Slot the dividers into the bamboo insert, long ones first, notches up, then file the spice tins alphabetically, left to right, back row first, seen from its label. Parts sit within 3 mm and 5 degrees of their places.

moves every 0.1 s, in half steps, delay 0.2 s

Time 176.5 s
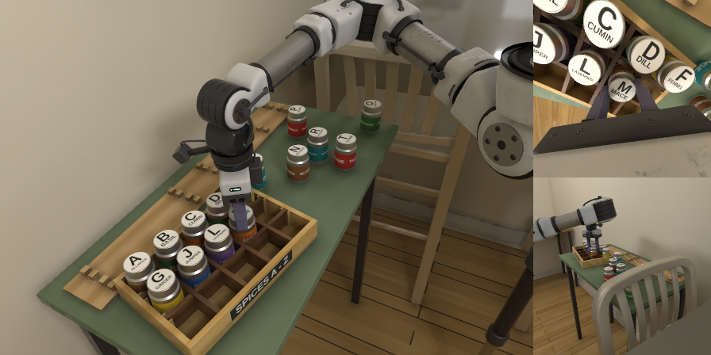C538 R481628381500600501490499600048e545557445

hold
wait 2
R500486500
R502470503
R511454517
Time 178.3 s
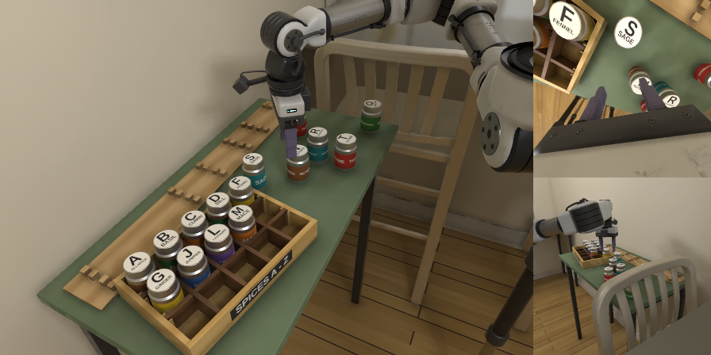C538 R505618424500600500485500599058e590558456

R508516514
R502510503
hold
R500500500
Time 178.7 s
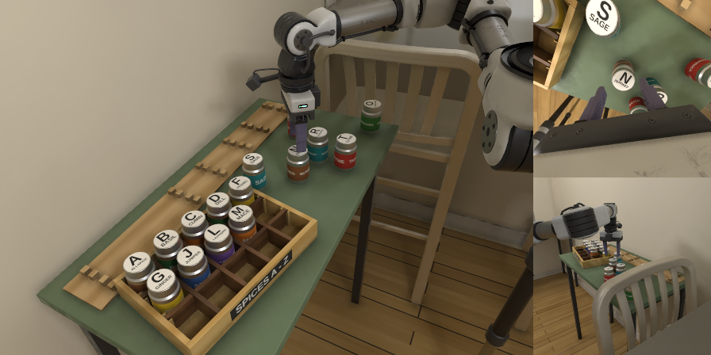C538 R510621431500600500485500599058e597560456

hold
hold
R498512501
R499526503502500499500
R499536503
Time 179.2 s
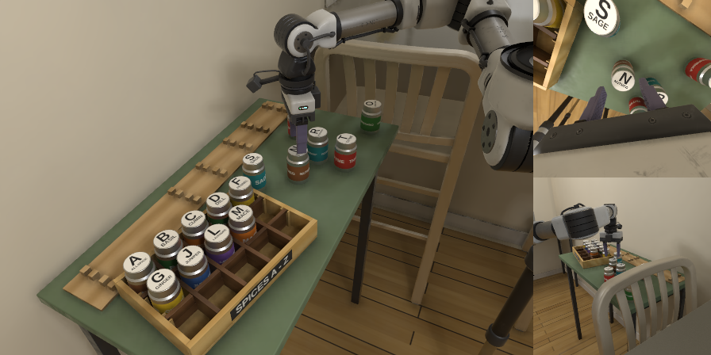C538 R510622431500600500485500599058e597560456

R498538501500500500476
R498530501
R500518500
R500508500
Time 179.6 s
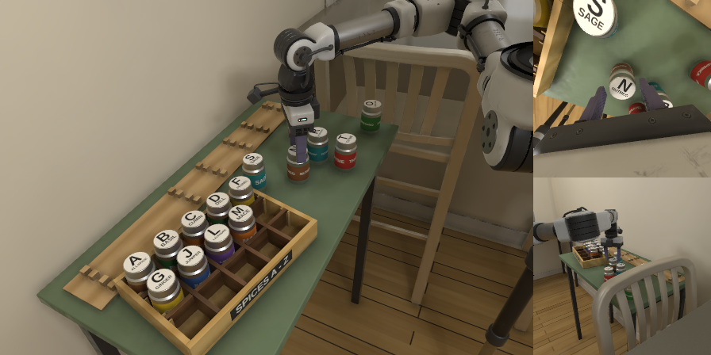C538 R510629432501600501485499599058e596563456

hold
hold
R500488500
R500470500
R500438500
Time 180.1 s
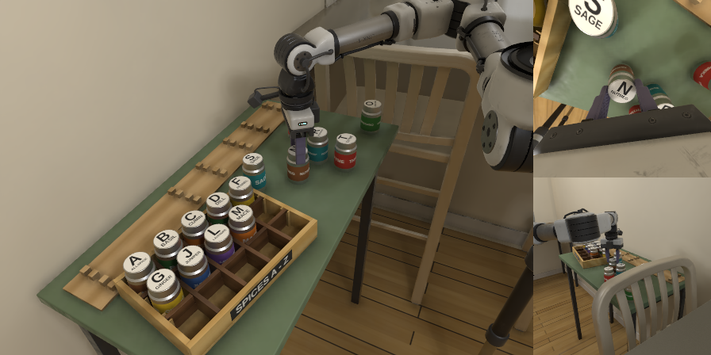C538 R510630432501600501485499599043e596564457

R501414497
R494404487500502500500
R488408472
R474428446499504498500
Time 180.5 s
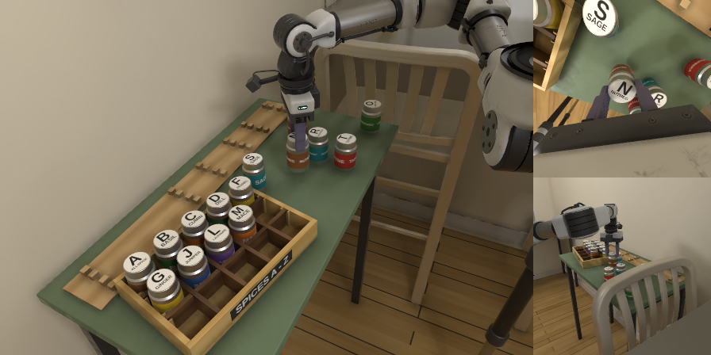C538 R510619432500600501485499599043e597559456

R462452420500504500500
R453476405500506500500
R452492400
R453500405498504501500e413492488
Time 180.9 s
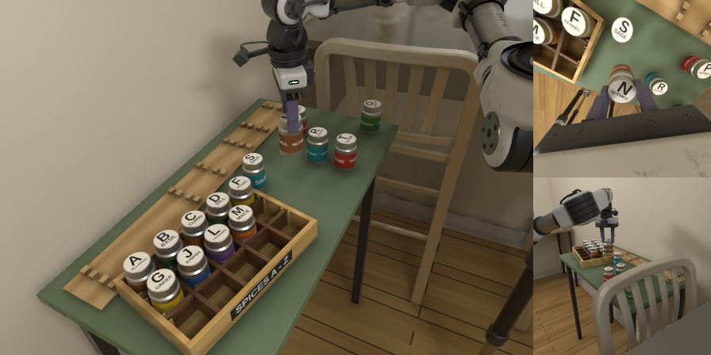C538 R505604421501600501487499599043e589549453

R458504413498504501500e411522494
R466510429498504501500e423528493
R474514446e443516491
R484514467
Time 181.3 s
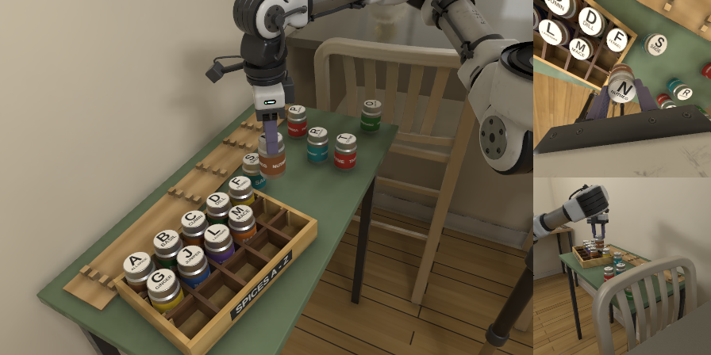C538 R495603401501600501491499600043e571548451

R492514484
R497510495
hold
hold
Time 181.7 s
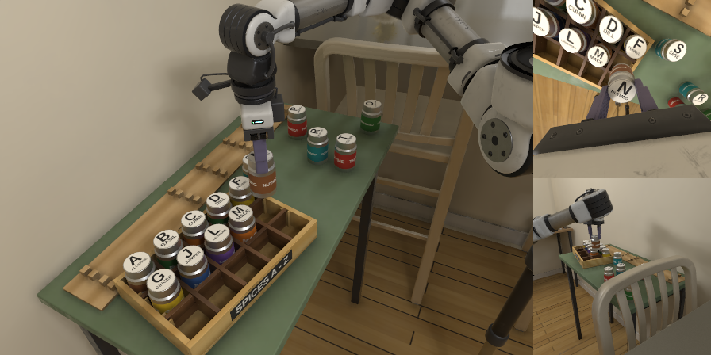C538 R491606393501600500492500600043e562550450

hold
hold
R500512500
R500526500
R501542502
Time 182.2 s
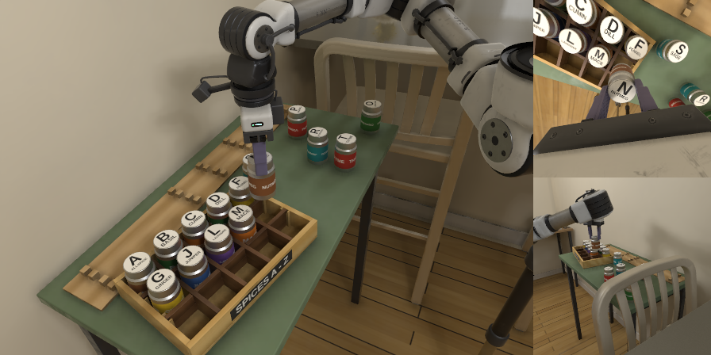C538 R491607393501600500492500600043e562550450

R501548502
R500548500
R500542500
R500538500
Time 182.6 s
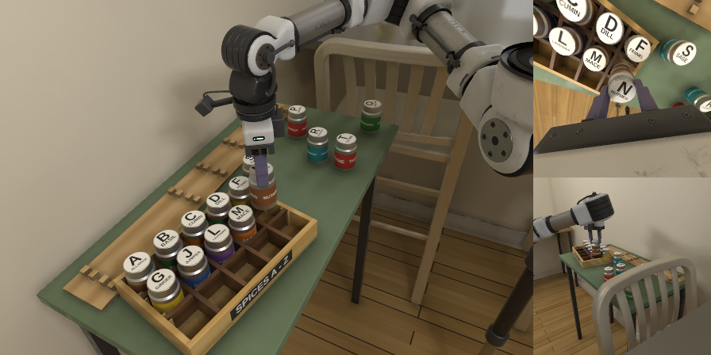C538 R491614393501600500492500600043e562554451

R500536500
R499534498
R499532498
R500524500
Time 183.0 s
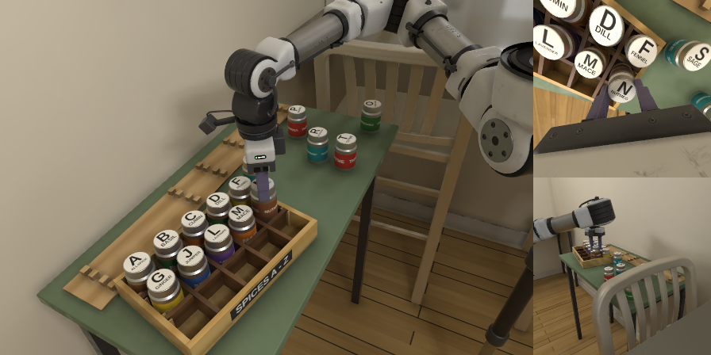C538 R491623393501600500492500600043e561557451

R501516502500500500515
R500508500
hold
hold
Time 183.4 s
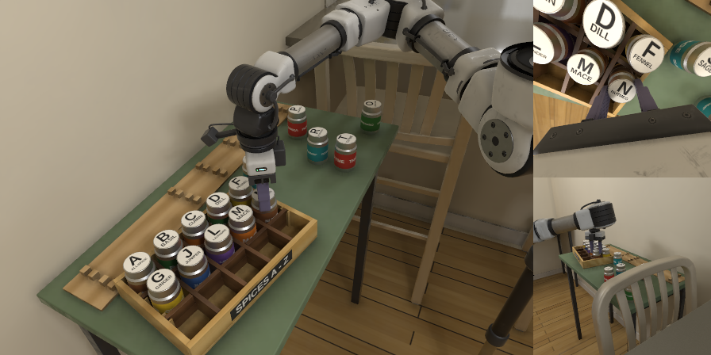C538 R491628393501600500491500600043e560560452

hold
hold
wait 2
R500488500
R501472502
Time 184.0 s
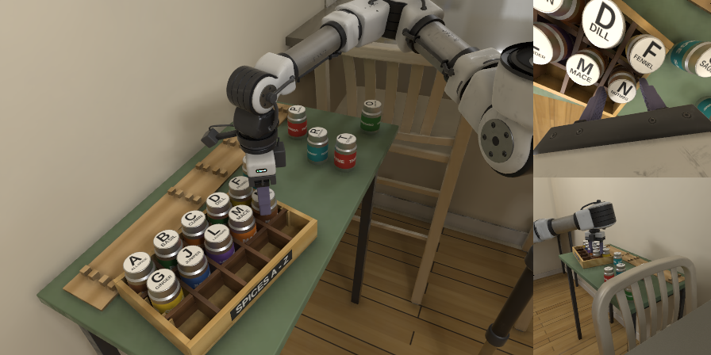C538 R491629393501600500491500600058e560560452

R510454513
R521446527500498500500
R540458550500494500500
R558476570500490500500
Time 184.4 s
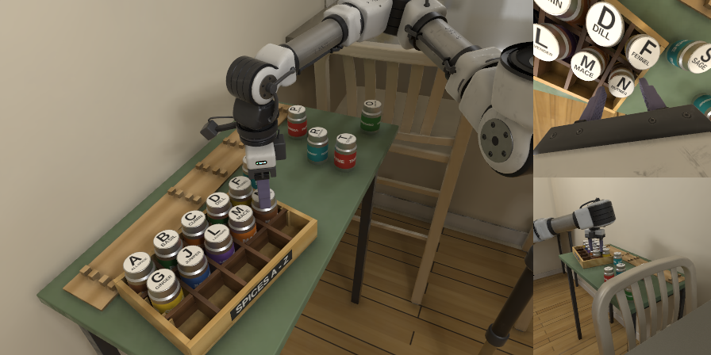C538 R492623394501600500492500600058e562557452

R569490585502486499500
R570496586502484499500
R570500586502484499500e607524506
R570500586500484500500
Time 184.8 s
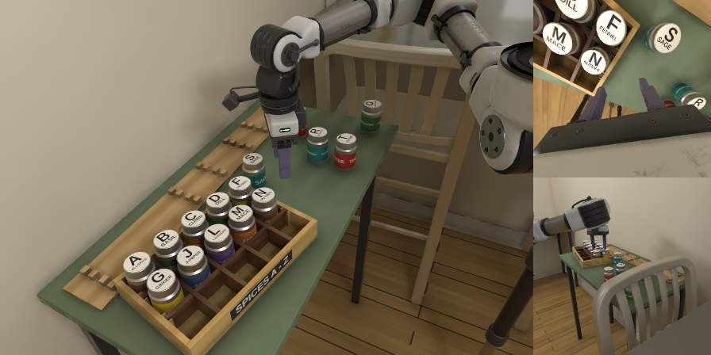C538 R503617408500600500485500599058e580556455

R569500585499484498500
R569500585501484497500
R569500585502484499500
R570500586502484499500
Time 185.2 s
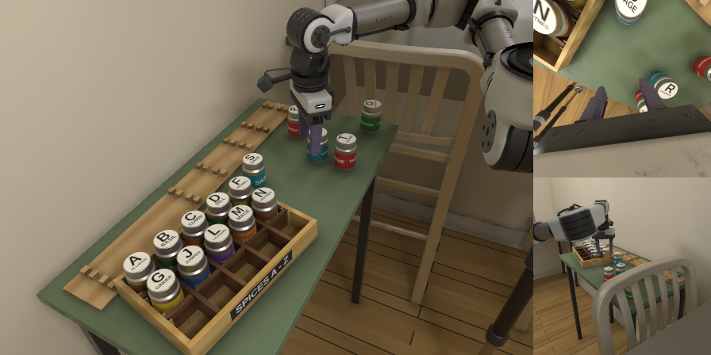C538 R517617426500600500473500596058e603561455

R570500586502482499500
R569500585499482498500
R569500585499484498500
R570500586502484499500
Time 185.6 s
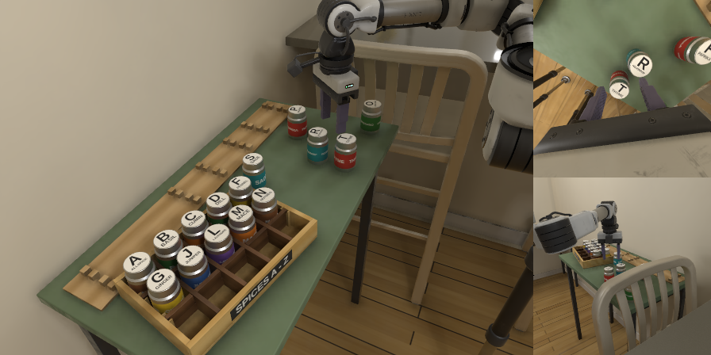C538 R531617443500600501462499592058e622565450

R570500586502484499500
R568500583501484497500
R564504578499486498500
R558506570500490500500
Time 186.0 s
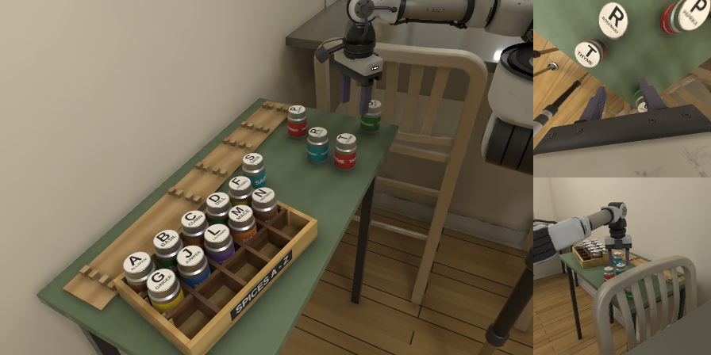C538 R546617461500600501451500587058e634569445

R546512556502494499500
R533516543502496499500
R520518525
R509516511
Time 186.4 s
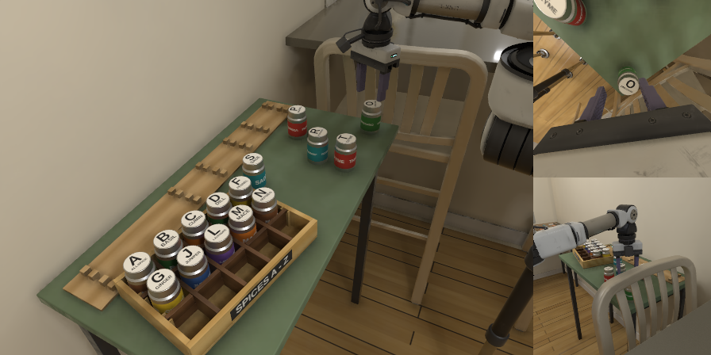C538 R558618476501600501444500583058e640571441

R502510503
hold
hold
hold
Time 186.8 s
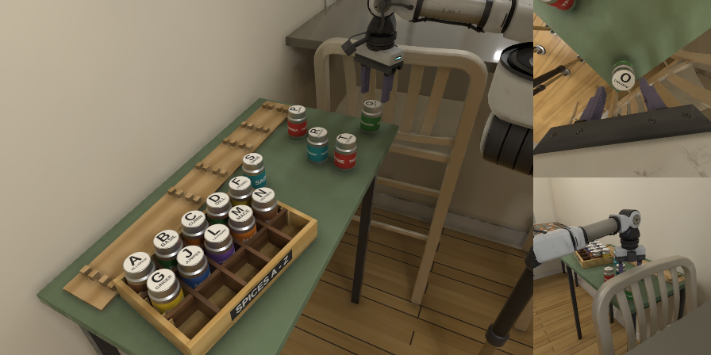C538 R560621480501600501443500582058e641572440

hold
R498512501
R497524502
R497536502
R498538501500500500476e501528502
R500530500e500522500
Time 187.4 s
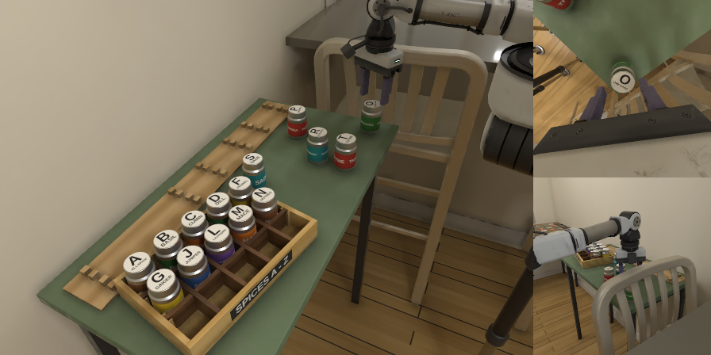C538 R560624480501600501443500582058e641574440

R500520500
hold
hold
hold
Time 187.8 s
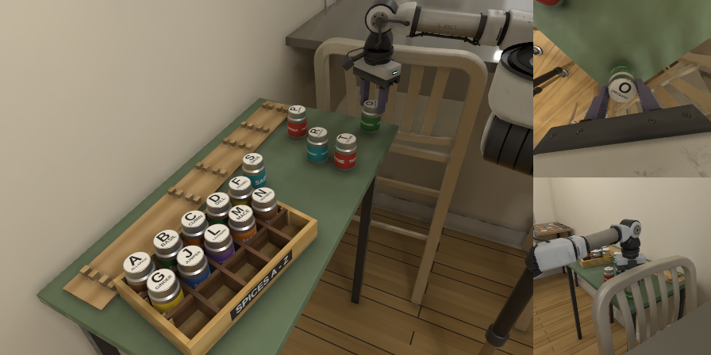C538 R560630480501600501443500582044e641578441

hold
R500486500
R500468500
R500440500
R498416497
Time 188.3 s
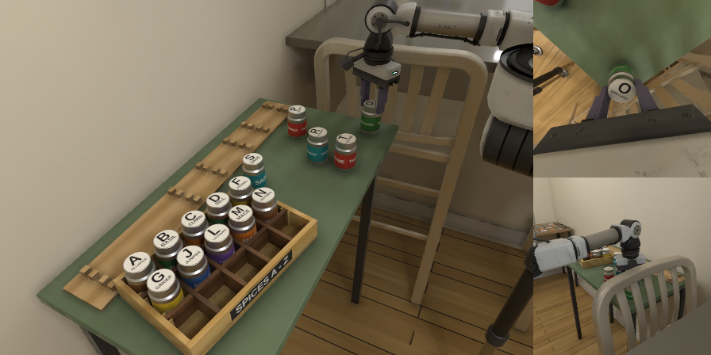C538 R560629480501600501443500582043e641577441

R492402486500502500500e493434497
R481404469500504500500e489414493
R464426445500506500500
R448454424500506500500
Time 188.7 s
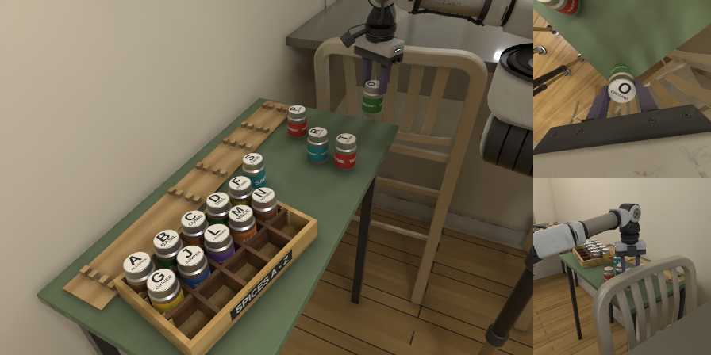C538 R559614479501600501444500583043e640568440

R438480411500508500500
R436492408498510501500
R438498407498510501500
R438500407498510501500
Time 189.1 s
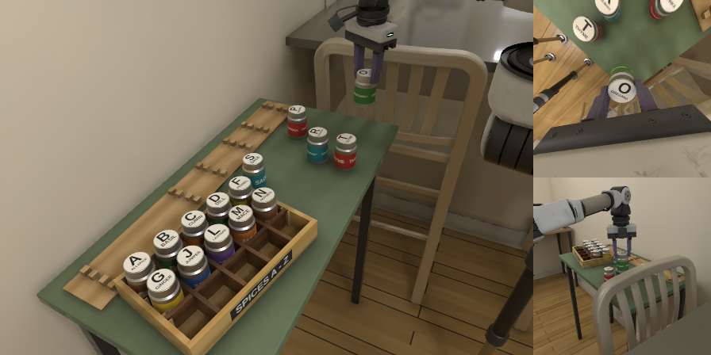C538 R549603465501600502448499585043e636557441

R435502406500510500500e446488526
R436500408500510500500e435490528
R436500408498510501500e432480523
R437500405499510503500
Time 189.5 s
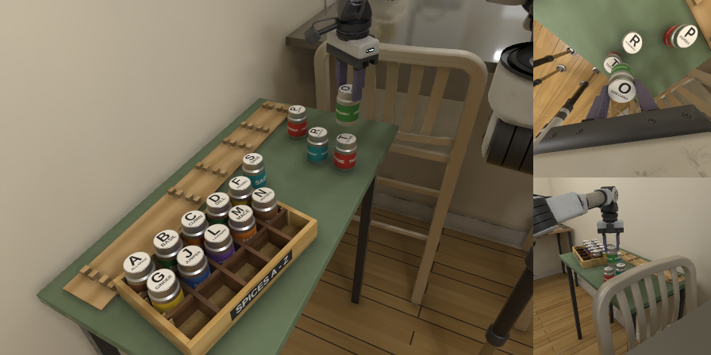C538 R536603445501600501455500589043e626553445

R437500405499510503500e416474517
R437500405498510501500e407488520
R436500408498510501500e396504522
R436500408498508501500e388510517
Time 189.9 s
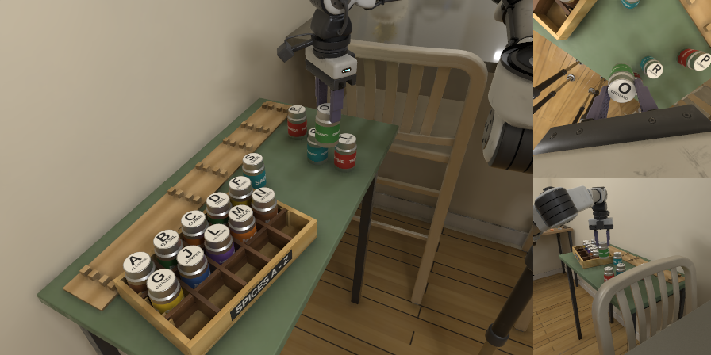C538 R523603425501600501461499592043e610547449

R437500405498508501500e387496504
R437500405500510500500e381498498
R438498407500510500500e378508493
R438500407498510501500e382502481
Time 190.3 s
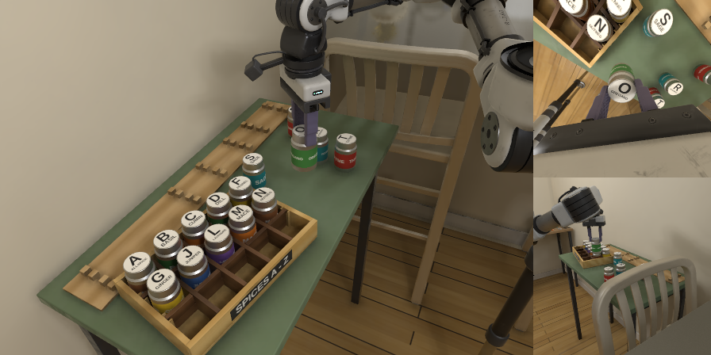C538 R510603406501600500468500595043e588547452

R436500408498510501500e384504473
R437498405499510503500e383512467
R437500405498510501500e388506456
R438500407500510500500e398490445
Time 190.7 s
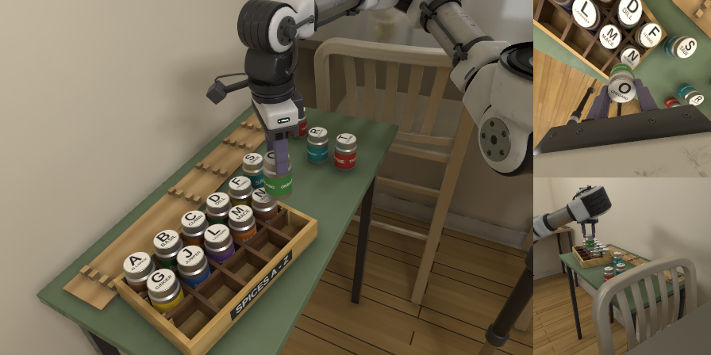C538 R497603386501600500475500597043e562548449

R438498407500510500500
R438498407499510503500e409494432
R438500407499510503500e407522433
R439500409498508501500e411526428
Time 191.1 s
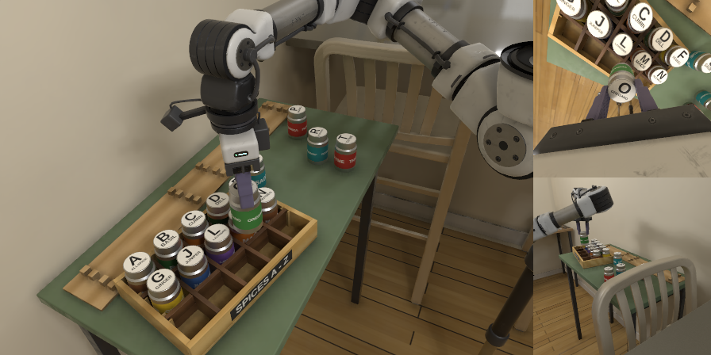C538 R484603366501600500482500598043e540547438

R441502412500506500500e422516423
R446504420500506500500e439504427
R457510435
R466514453
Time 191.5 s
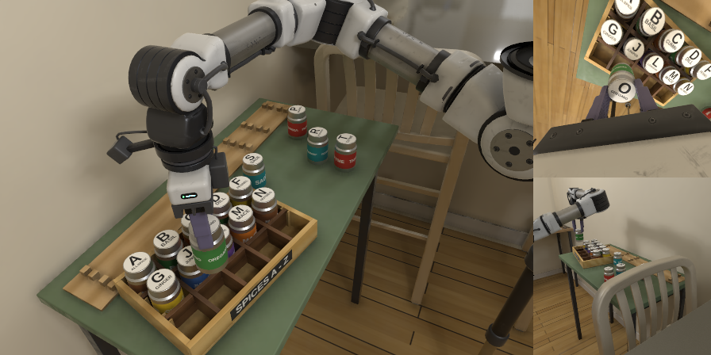C538 R471603347501600500488500599043e521550422

R479514470
R489512486
R497508495
hold
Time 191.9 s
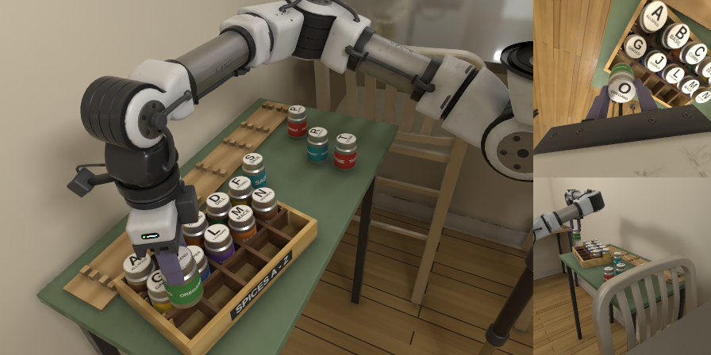C538 R464605336501600500490500599043e513552412

hold
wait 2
R501512502
R500526504
R500542504
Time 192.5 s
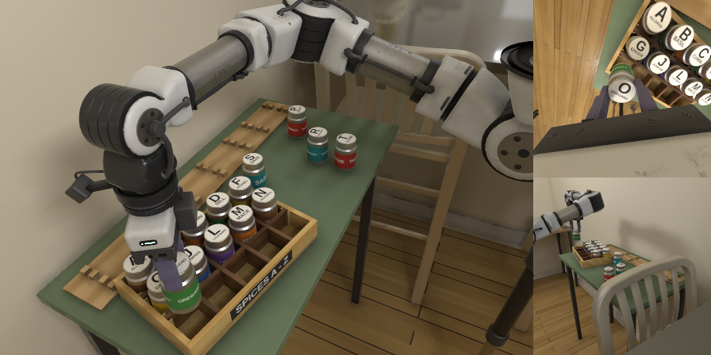C538 R464606335501600500490500599043e513552412

R499550503
R500548500
R500542500
R500538500
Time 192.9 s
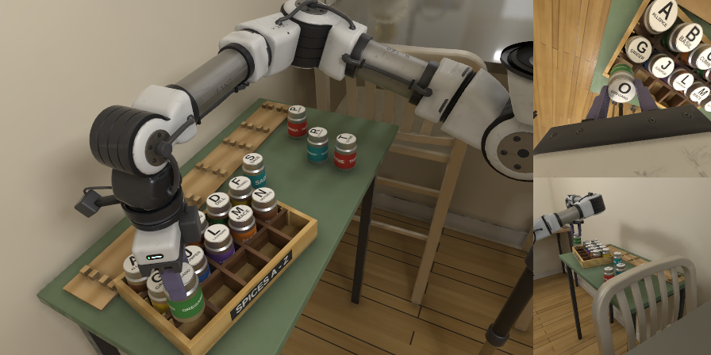C538 R464614336501600500490500599043e512556413

R500538500
R499536498
R500532500
R500524500
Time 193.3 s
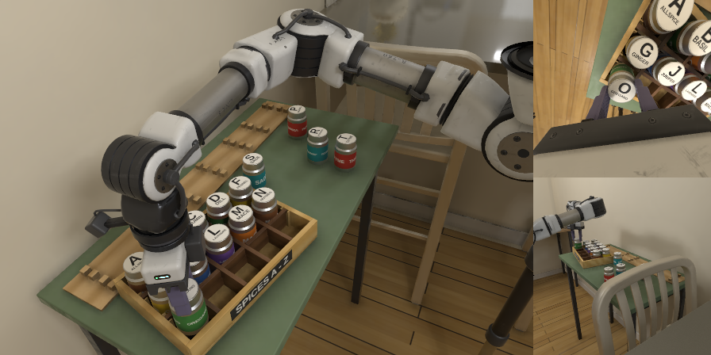C538 R464623336501600500490500599043e512560413

R500516500500500500515
hold
hold
hold
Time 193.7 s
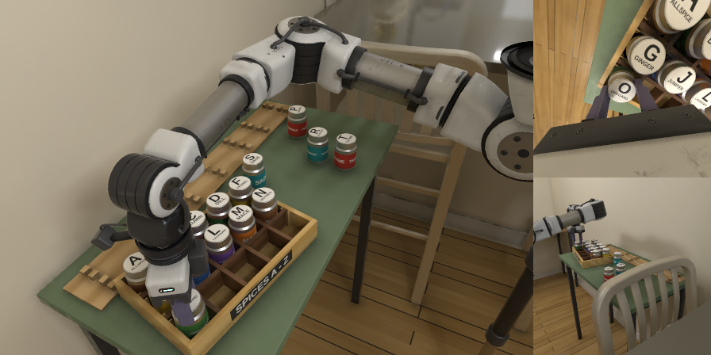C538 R464628336501600500490500599043e511562413

hold
R500500500
hold
hold
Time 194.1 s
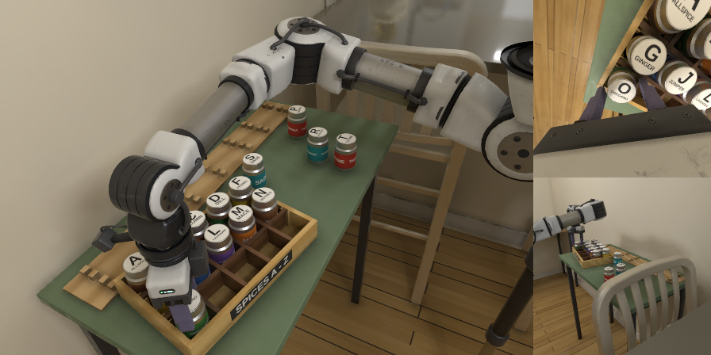C538 R464629336501600500490500599058e511562413

R500486500
R501470502
R505454516
R512446535
R522458566500498500500
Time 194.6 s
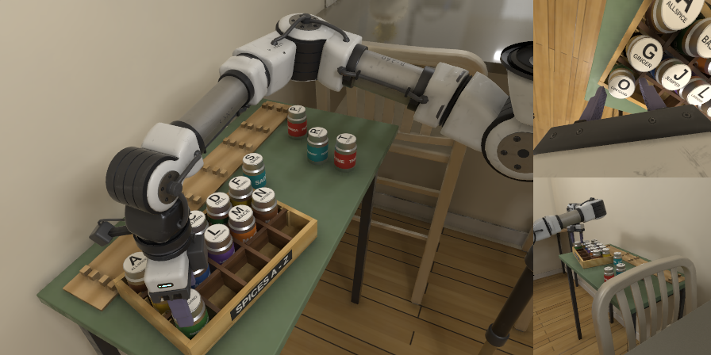C538 R464625336501600500489500599058e511561413

R531474592501494502500
R535490606500492500500
R536498607500490500500
R536502607502490499500
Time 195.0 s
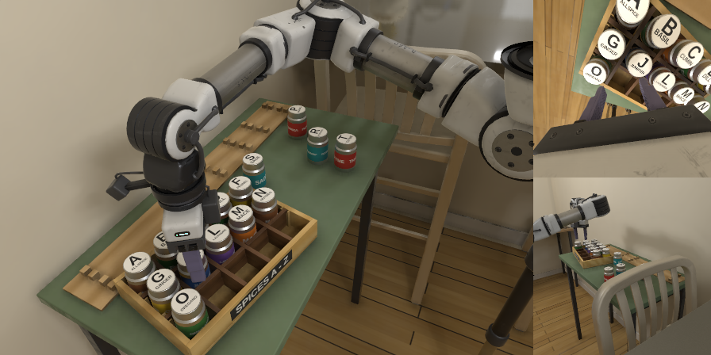C538 R469617351500600500487500599058e520556423

R537500606502490499500e580510568
R537500606502490499500e580514561
R536500607500490500500
R536500607500490500500
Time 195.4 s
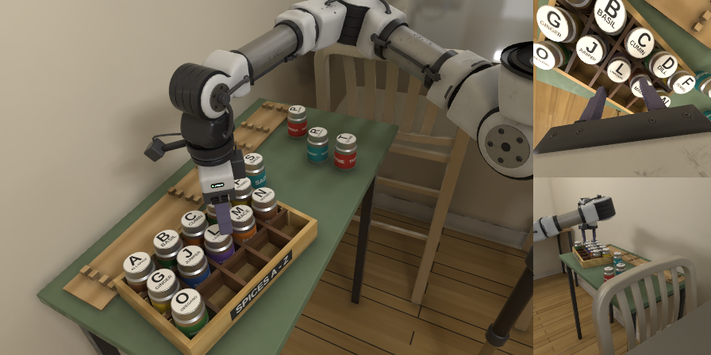C538 R477617374500600500480500598058e536557439

R536500607501490497500
R536500607502490499500
R536500607502490499500
R537500606502490499500
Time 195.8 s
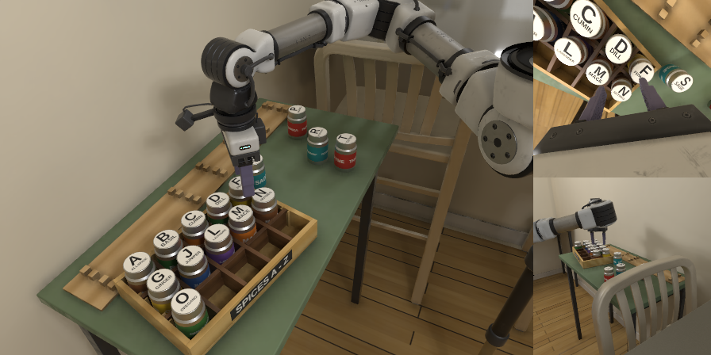C538 R484617396500600500472500596058e554559450

R537500606500492500500
R536500607500492500500
R536500607502490499500
R537500606502490499500
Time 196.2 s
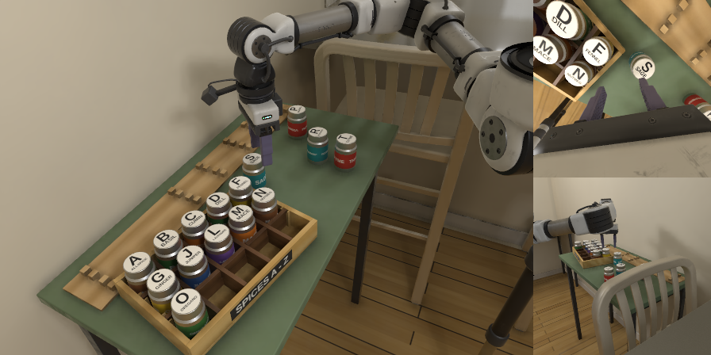C538 R491617418500600500466500594058e572562455

R537500606500490500500
R537500606500490500500
R537500606502490499500e548514501
R537502606501490497500e542512500
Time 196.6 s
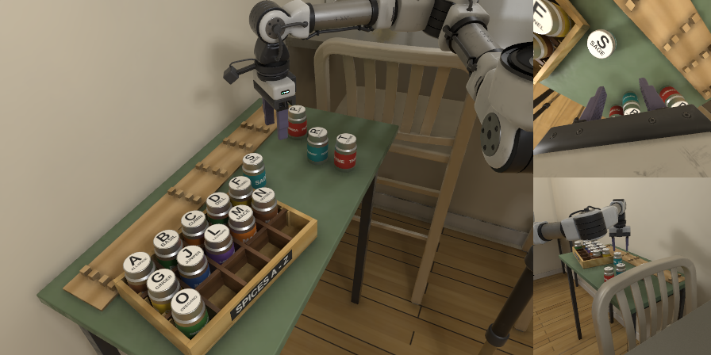C538 R499617441500600500459500591058e587564457

R535502606500492500500e531514500
R533502599500492500500
R531506589
R526512573502498499500
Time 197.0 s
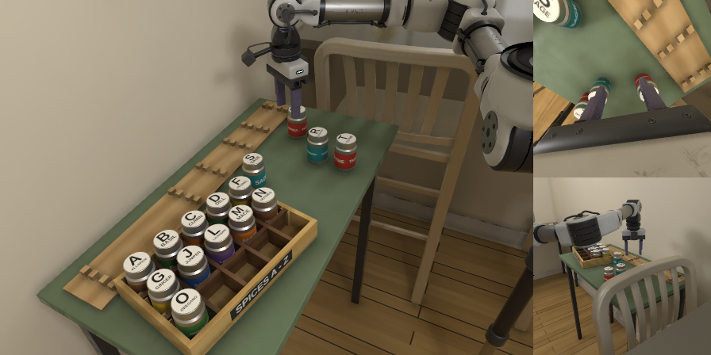C538 R506617463500600500453500588058e596567457

R519516554
R510518531
R505516516
R501510506
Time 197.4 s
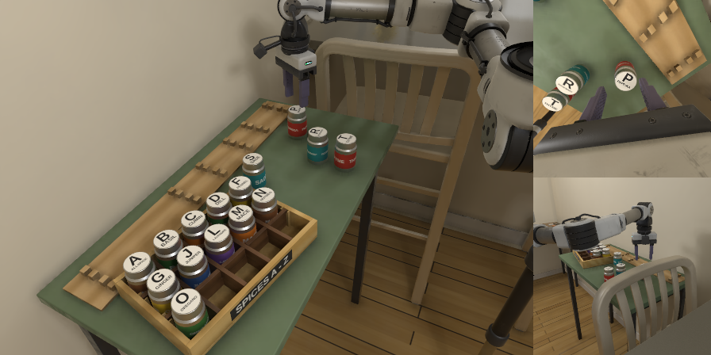C538 R511620477500600501451500587058e599569457

hold
hold
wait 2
R499512498
R497526499
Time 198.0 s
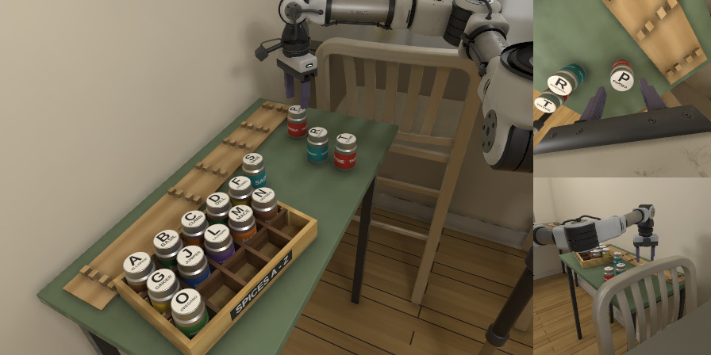C538 R511621478501600501451499587058e599570457

R498536501
R500536500500498500476
R500530500
R500520500500500500500
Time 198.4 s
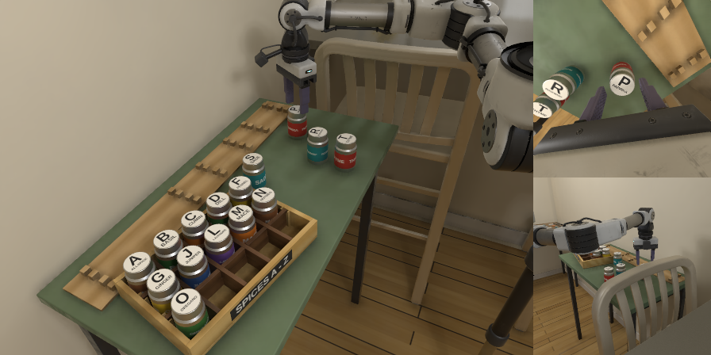C538 R511626478500600501451499587058e599572457

hold
R500504500
hold
hold
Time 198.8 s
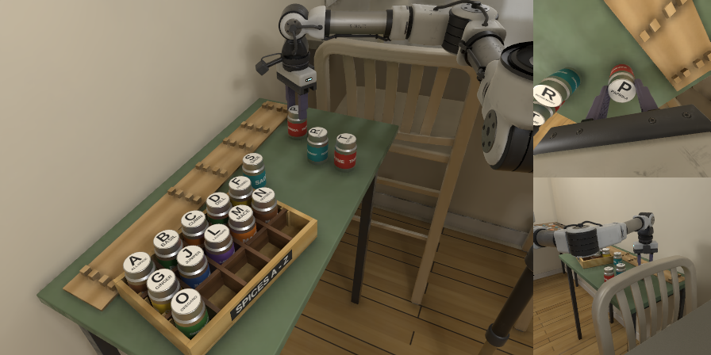C538 R511630478501600501451499587043e599574457

R500490500
R500472500
R500440500
R501414497
R498402485500502500500
R493404469500504500500
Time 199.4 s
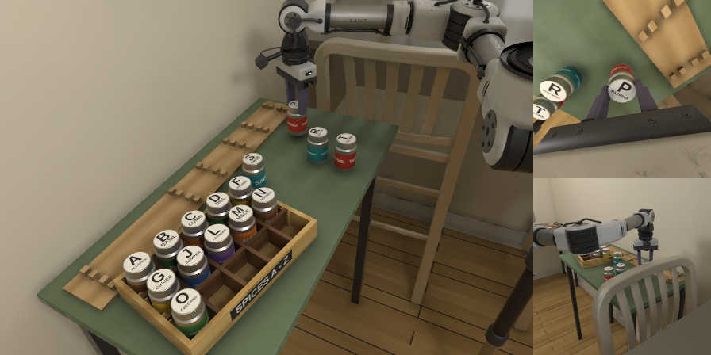C538 R511624478500600501451499587043e599571457

R482424441500506500500
R474450415500508500500
R470476399500510500500
R471490396500510500500
